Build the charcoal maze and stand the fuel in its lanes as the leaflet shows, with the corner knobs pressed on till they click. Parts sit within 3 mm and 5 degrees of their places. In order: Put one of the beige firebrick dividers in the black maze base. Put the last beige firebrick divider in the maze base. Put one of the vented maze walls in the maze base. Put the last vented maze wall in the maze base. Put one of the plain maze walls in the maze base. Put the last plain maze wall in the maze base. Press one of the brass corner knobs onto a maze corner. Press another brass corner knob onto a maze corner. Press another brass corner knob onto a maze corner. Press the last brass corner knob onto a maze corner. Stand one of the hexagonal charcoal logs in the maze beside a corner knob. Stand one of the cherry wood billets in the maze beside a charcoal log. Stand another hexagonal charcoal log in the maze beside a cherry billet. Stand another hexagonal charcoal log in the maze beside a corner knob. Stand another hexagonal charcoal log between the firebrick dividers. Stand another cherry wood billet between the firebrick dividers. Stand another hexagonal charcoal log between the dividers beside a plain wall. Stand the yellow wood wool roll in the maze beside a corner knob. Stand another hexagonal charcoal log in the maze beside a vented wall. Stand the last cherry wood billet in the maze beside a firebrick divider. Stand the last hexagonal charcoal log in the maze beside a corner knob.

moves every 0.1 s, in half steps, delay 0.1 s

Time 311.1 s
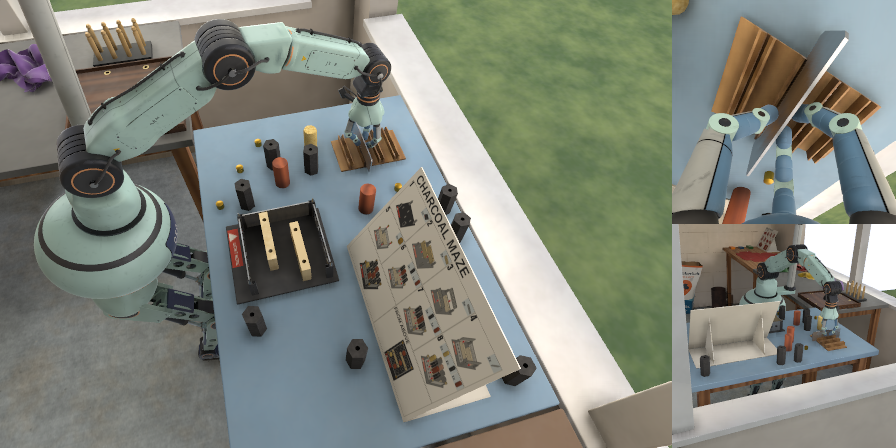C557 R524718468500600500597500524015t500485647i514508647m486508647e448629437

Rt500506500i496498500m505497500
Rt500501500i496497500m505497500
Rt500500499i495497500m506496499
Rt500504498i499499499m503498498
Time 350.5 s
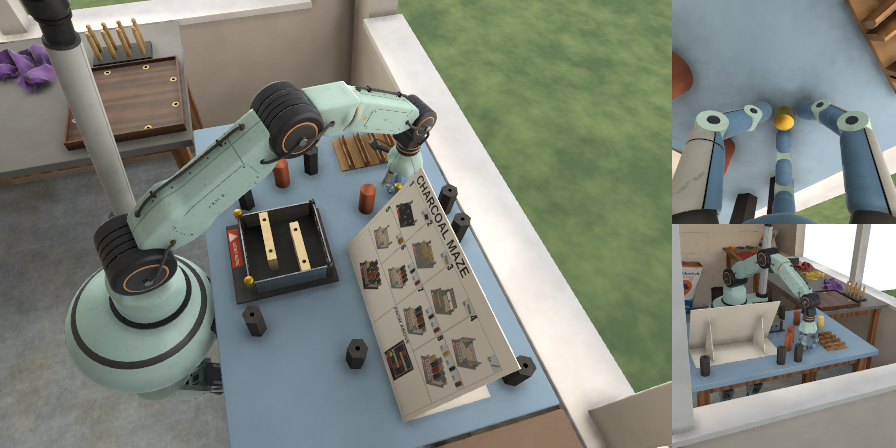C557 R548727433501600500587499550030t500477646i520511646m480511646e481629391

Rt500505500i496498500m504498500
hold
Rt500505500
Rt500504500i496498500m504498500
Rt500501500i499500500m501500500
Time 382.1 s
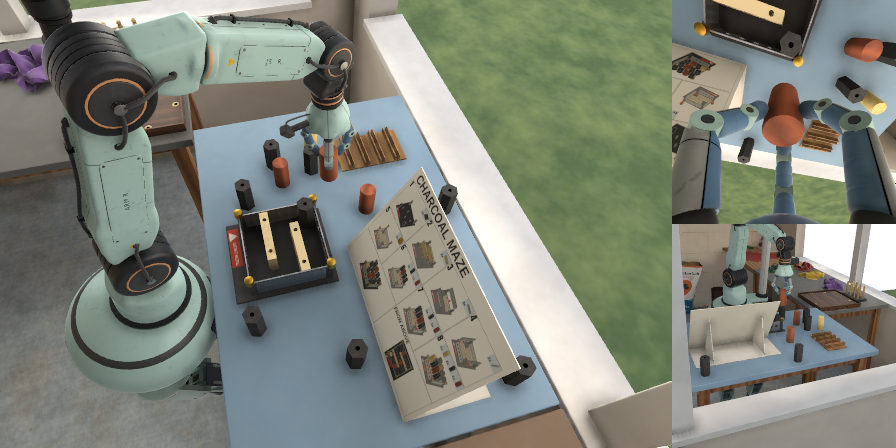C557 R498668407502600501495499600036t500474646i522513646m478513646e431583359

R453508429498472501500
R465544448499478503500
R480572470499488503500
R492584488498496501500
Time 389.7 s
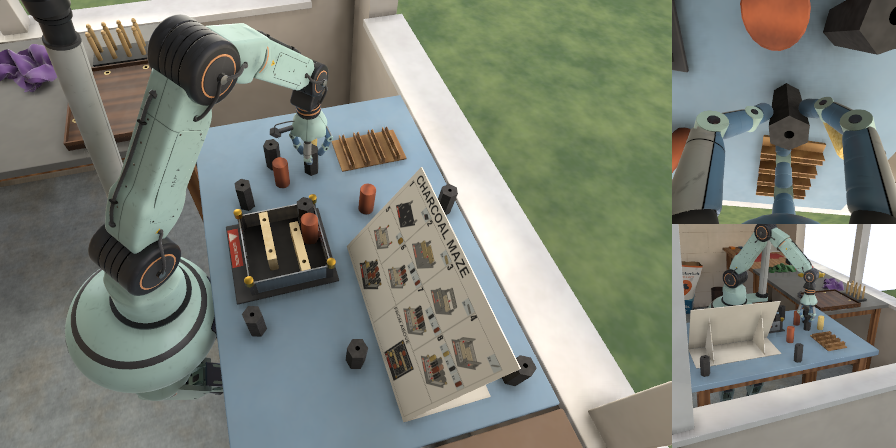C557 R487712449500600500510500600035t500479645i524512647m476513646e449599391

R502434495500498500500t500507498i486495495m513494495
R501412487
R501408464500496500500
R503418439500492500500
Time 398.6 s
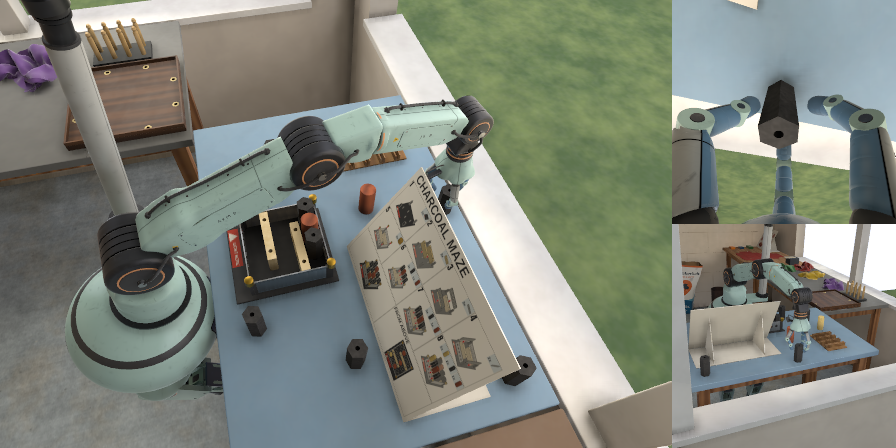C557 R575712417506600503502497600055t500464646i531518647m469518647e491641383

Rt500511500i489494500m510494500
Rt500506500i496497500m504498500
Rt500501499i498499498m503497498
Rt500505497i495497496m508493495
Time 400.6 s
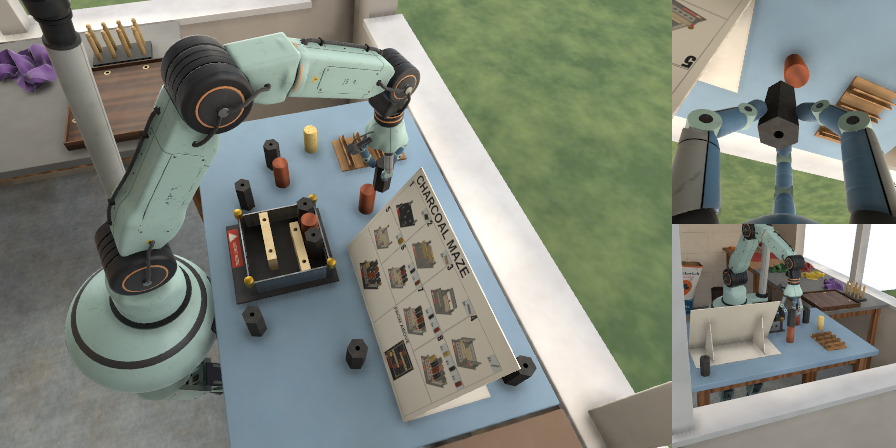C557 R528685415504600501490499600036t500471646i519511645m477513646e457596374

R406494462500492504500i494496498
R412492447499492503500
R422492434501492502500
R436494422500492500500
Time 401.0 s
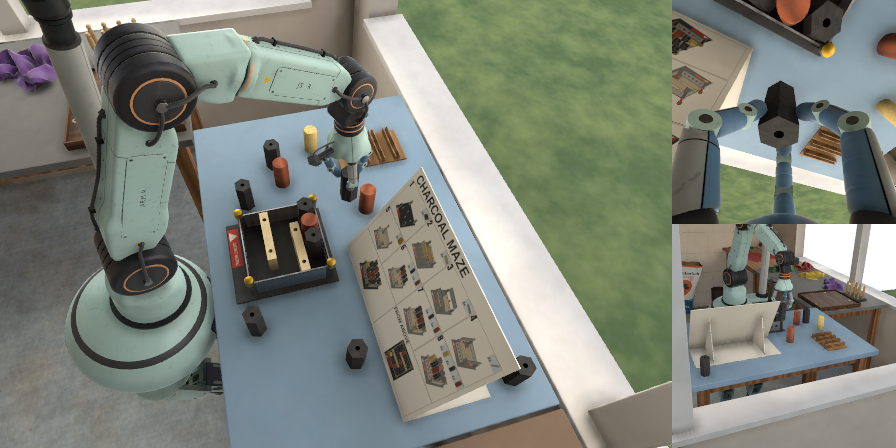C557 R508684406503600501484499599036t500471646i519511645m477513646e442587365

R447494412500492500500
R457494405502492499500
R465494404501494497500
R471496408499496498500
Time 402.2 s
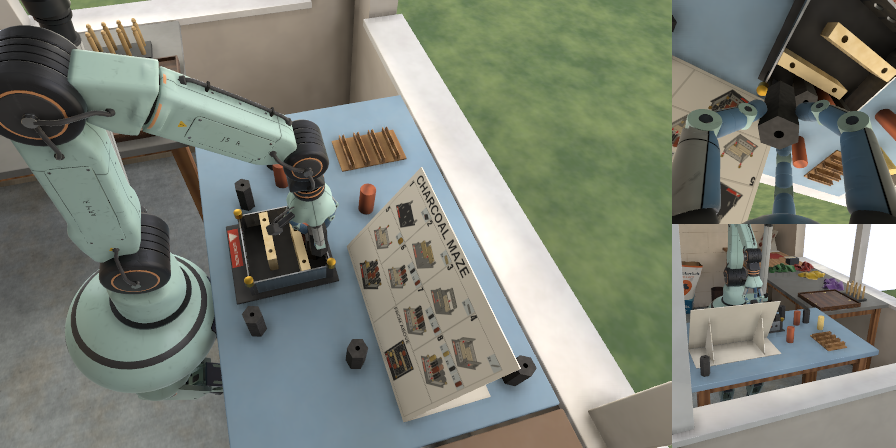C557 R492686371506600503476498597036t500471646i519511645m477513646e416580352

R503516501i495495498m509489495
R500524500
R498534501
R500546500
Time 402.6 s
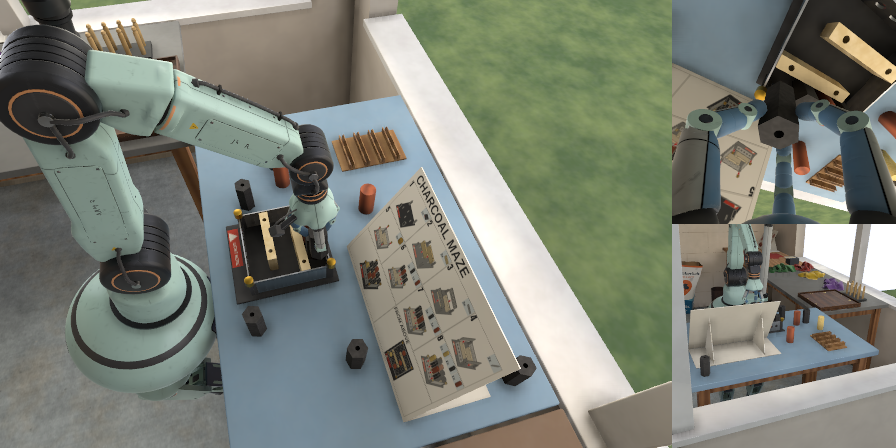C557 R493691372504600502477498597036t500471646i520511645m477513646e420580353

R500554500
R500560500
R500558500
R499552498
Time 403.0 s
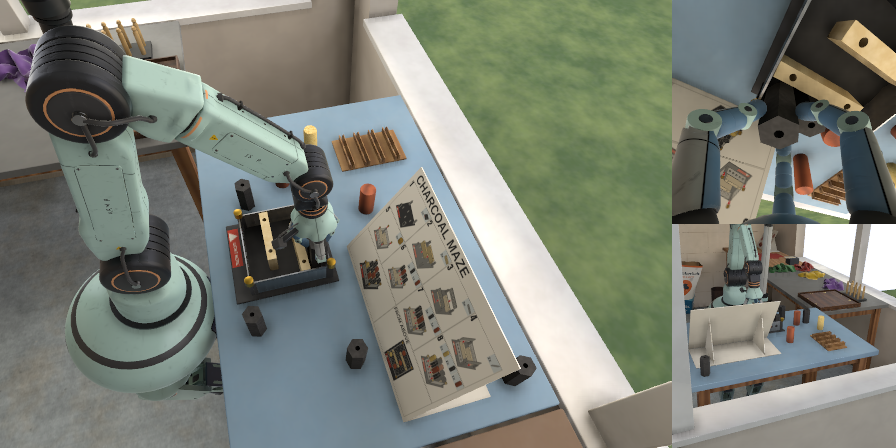C557 R493703372503600502477498597036t500471646i519511645m477513646e427582355

R499538498
R497524499
R500510500
R500502500
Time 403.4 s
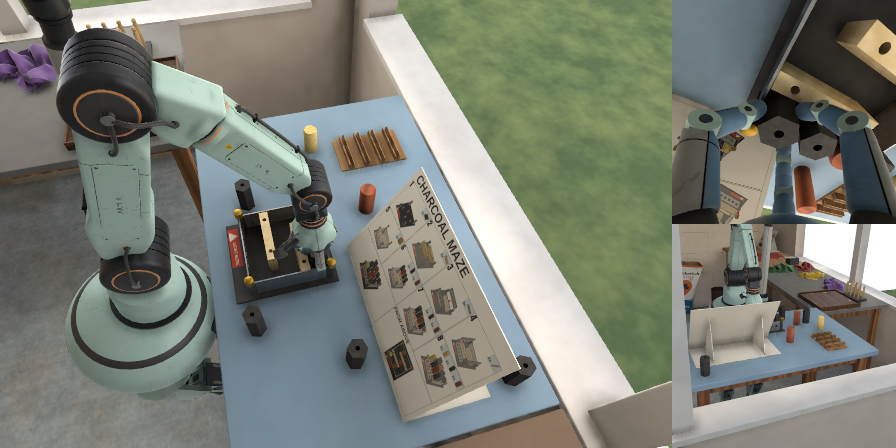C557 R492710371504600502477498597036t500471646i519511645m477513646e434583356

R500500500
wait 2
R500500500
R500502500501500502500t500509497i497497498m507492497
Rt500503499i499499499m502497499
R500502500t500499500i501501500m499501500
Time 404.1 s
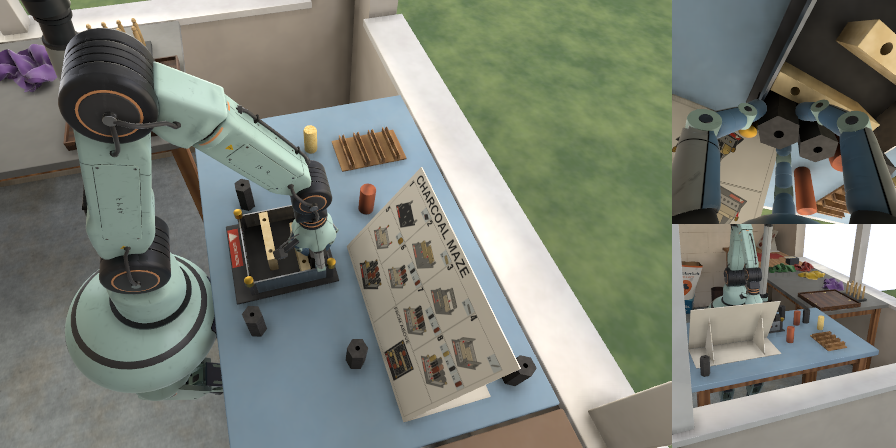C557 R492711371503600503477498597036t500471646i519511645m476513646e435583357

Rt500497500i503502500m497501500
Rt500496500i504502500m496502500
hold
Rt500499500i505503501
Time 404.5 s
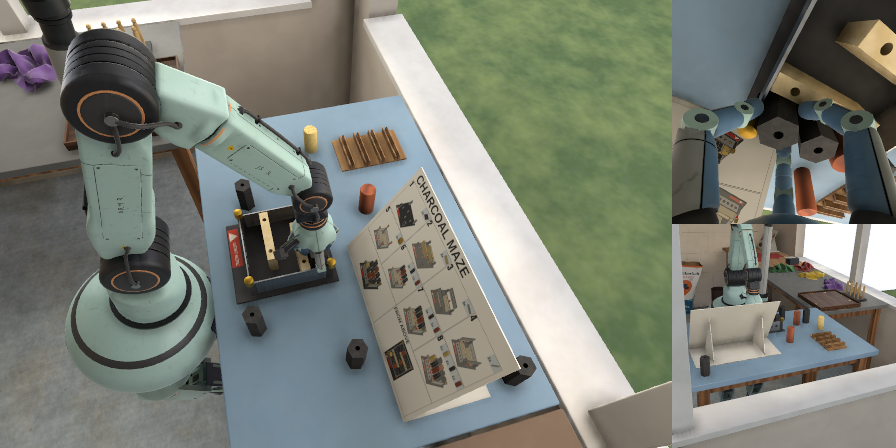C557 R492711371503600503477498597044t500467646i523513645m473515646e435584357

Ri505503501m499501500
R500498500
R500486500m499501500
R500472500i502501500
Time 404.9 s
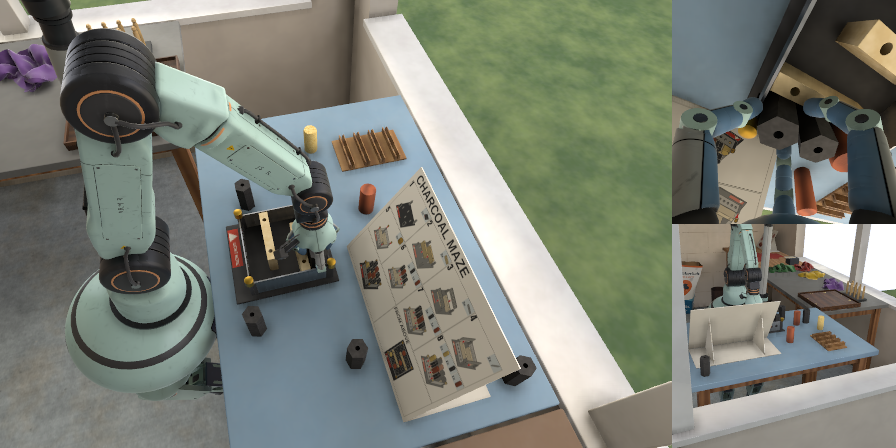C557 R492710371503600503477498597049t500467646i528516646m472516646e435584357

R500458500
R500448500
R500454500
R502466499
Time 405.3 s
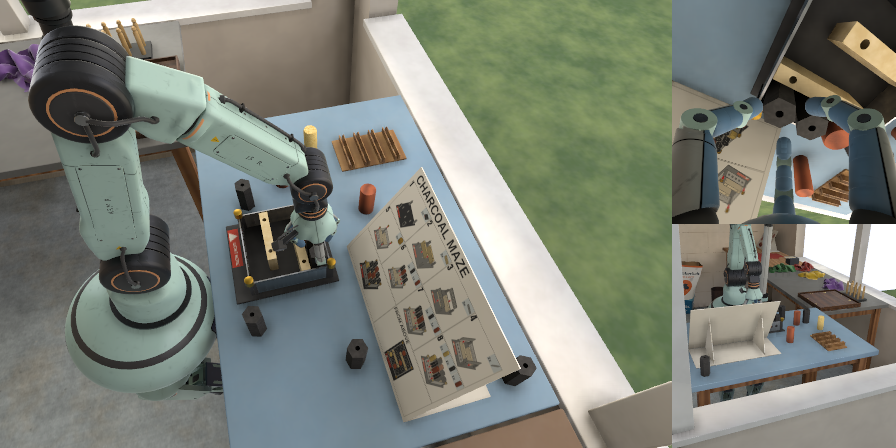C557 R492701371503600503477498597051t500467646i529516646m471517646e428582355

R502482499
R500494500
hold
hold
B500498500
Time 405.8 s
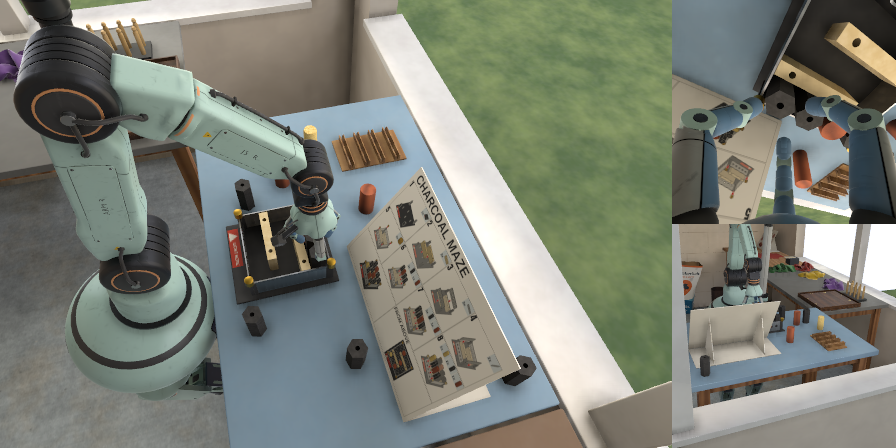C557 R492698371503600503477498597051t500467646i529517646m471517646e425581354

B500492500
B499485500
B499477500
B499471500
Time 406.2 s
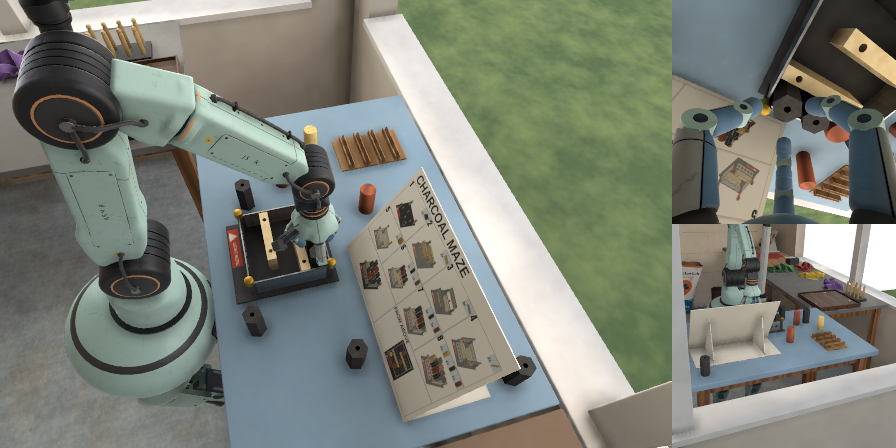C557 R493698367503600503477498597051t500467646i529517646m471517646e425581351

B498468500
B498469500
B499471500
B499476500
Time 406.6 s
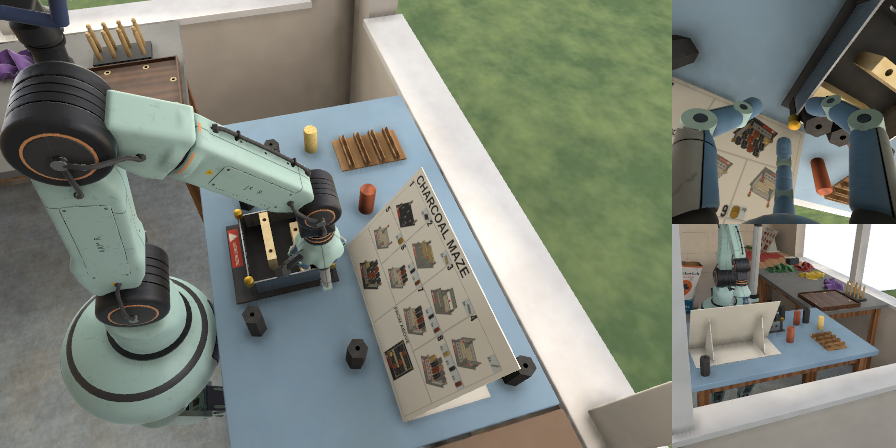C557 R496698354503600503477498597051t500467646i529517646m471517646e428581338

B499482499
B499490499
hold
hold
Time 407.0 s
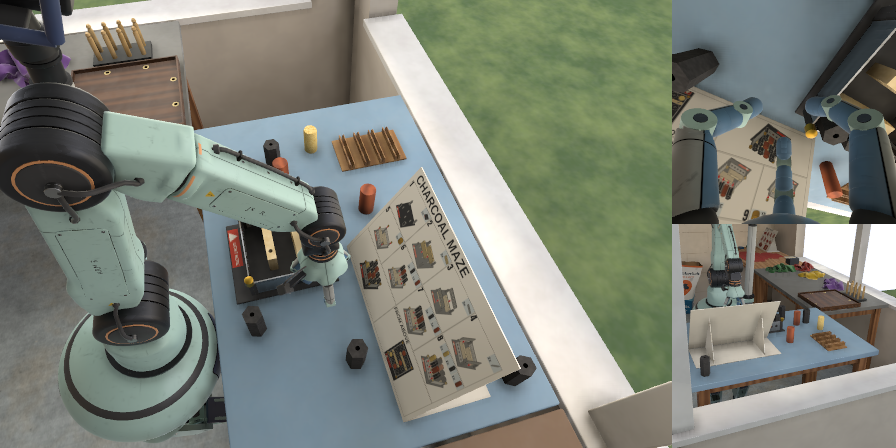C557 R497698347503600503477498597051t500467646i529517646m471517646e429581330

hold
hold
hold
hold
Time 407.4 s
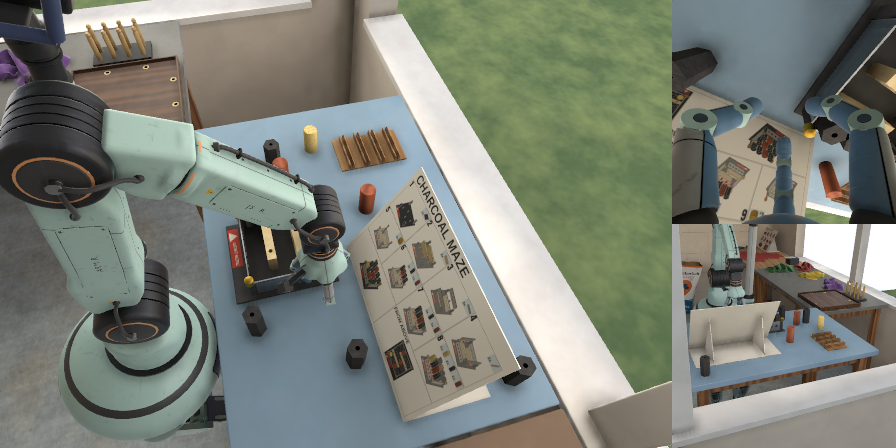C557 R497698347503600503477498597051t500467646i529517646m471517646e429581331

hold
R511488495500498500500t500497500i502501500m498501500
R524472489500496500500
R538452483499494498500
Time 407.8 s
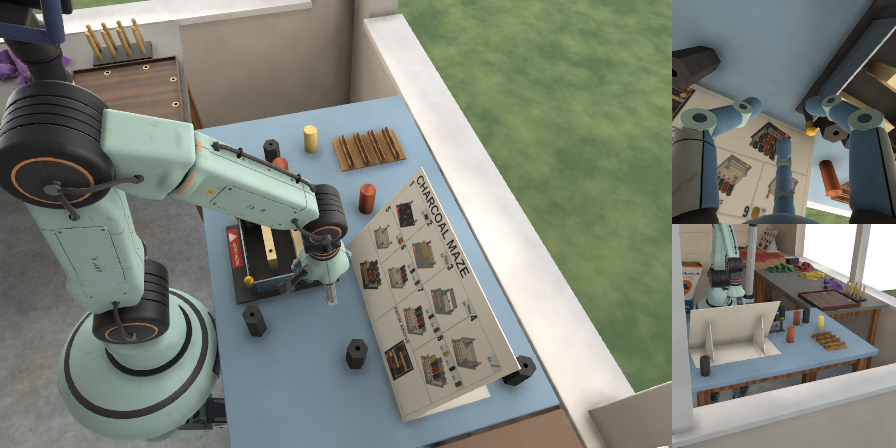C557 R499696347503600503476498597053t500465646i530517646m470517646e429581330

R550434475497492499500i501501500
R559424471497490499500
R563422469497490499500
R563422469497490499500
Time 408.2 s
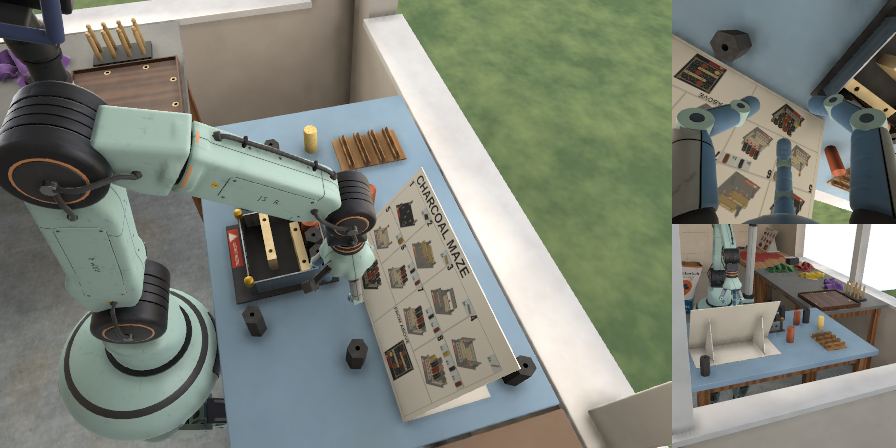C557 R509681341504600502470499596056t500464646i531518646m469518646e430581330

R566422470497488499500
R567426469497488497500
R572430470497488497500
R576436470498488495500
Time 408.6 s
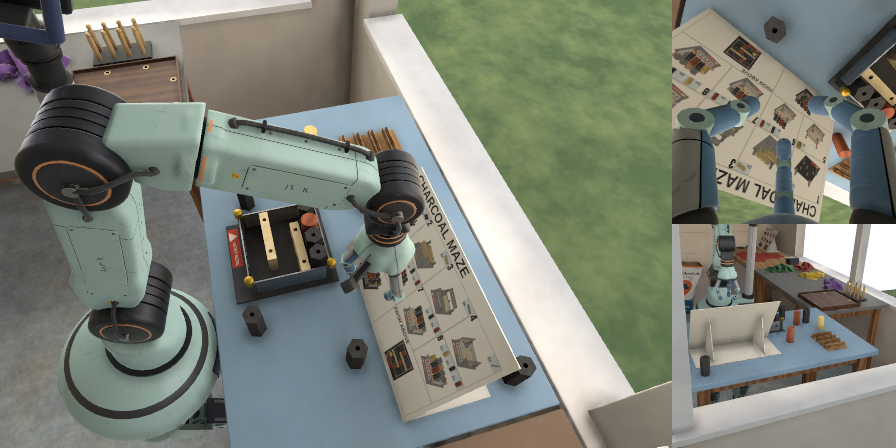C557 R523664335505600500462502593056t500464646i531518646m469518646e435582331

R583442469497486493500
R587452469497486493500
R592462471496484491500
R599472471497484488500
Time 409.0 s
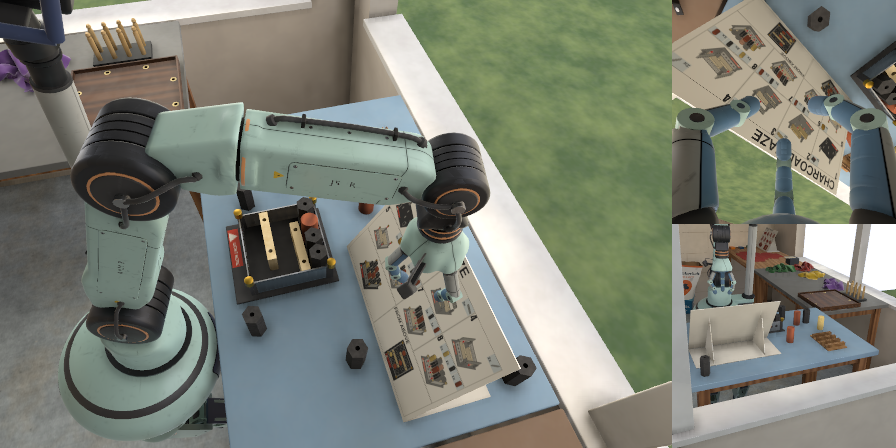C557 R541652328509600499453505588056t500464646i531518646m469518646e447586330

R599480472496482486500
R602490473495482485500
R603498475495482485500
R603504475495482485500
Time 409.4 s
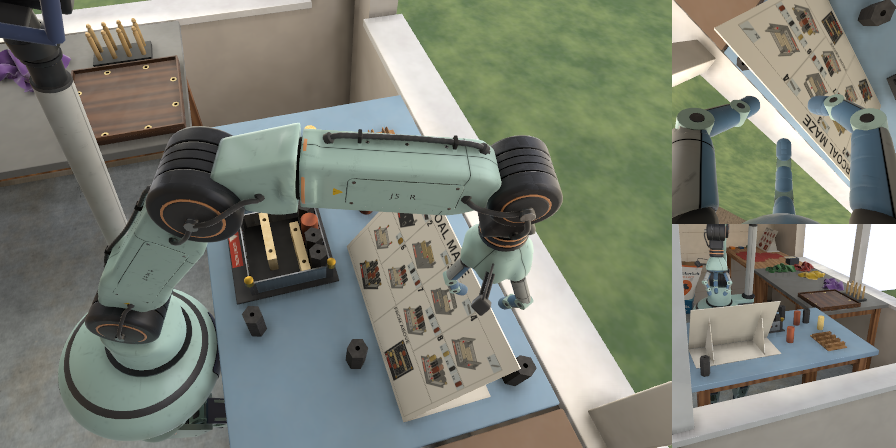C557 R563648322519598498443513581056t500464646i531518646m469518646e464594328

R603510475493484485500
R599528475494484487500
R590548475496486491500
R572570474496490495500
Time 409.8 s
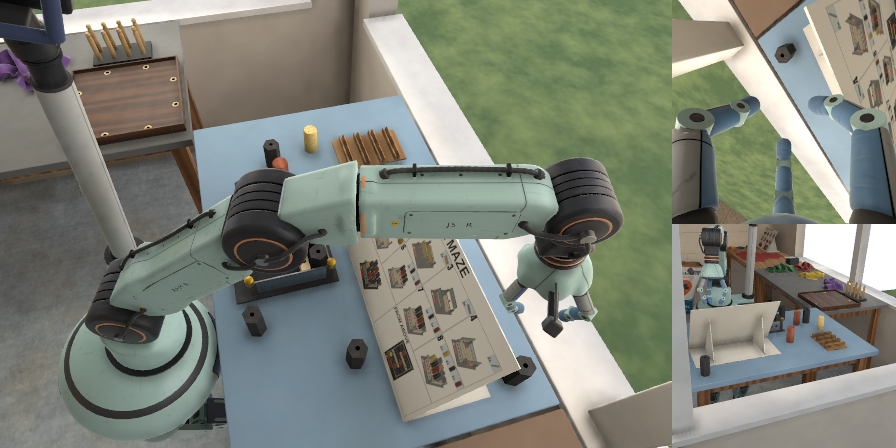C557 R584651317527596497434521572056t500464646i531518646m469518646e481608325

R553588476498492501500
R533598481500496504500
R518604481500500509500
R510606482500500509500
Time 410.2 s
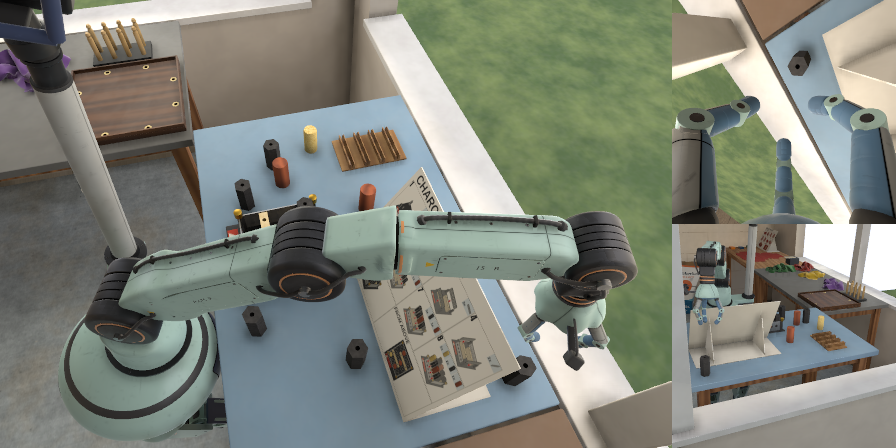C557 R594670312525597497431520569056t500464646i531518646m469518646e493623322

R510604484500500511500
R510600484500500511500
R509594485500500509500
R506570489501500506500
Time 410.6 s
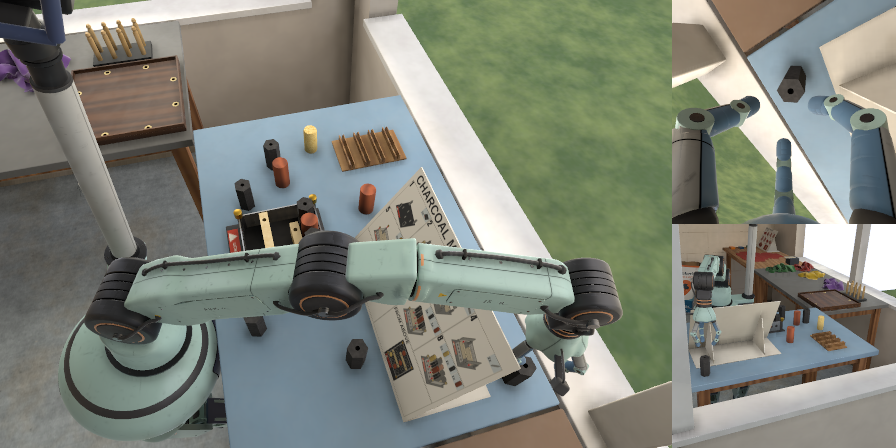C557 R596692308517599497429514569056t500464646i531518646m469518646e499635320

R504546494
R503524497501500502500
hold
hold
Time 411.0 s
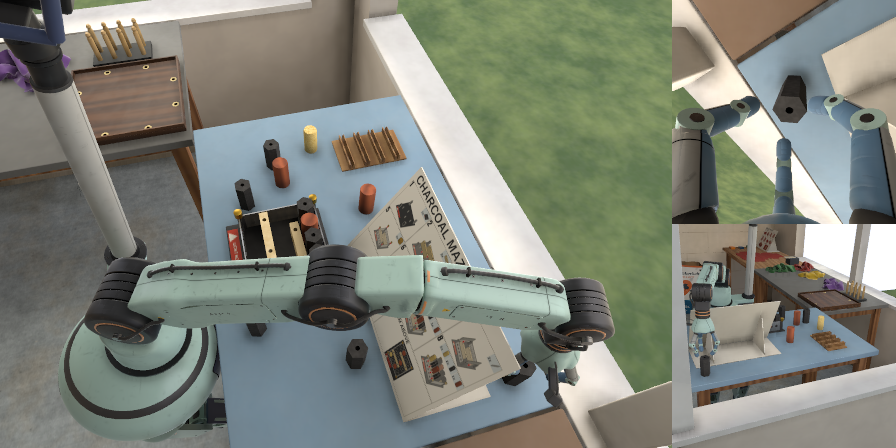C557 R597701307514599498429511569056t500464646i531518646m469518646e502642318

hold
hold
hold
R499510503
R495522504
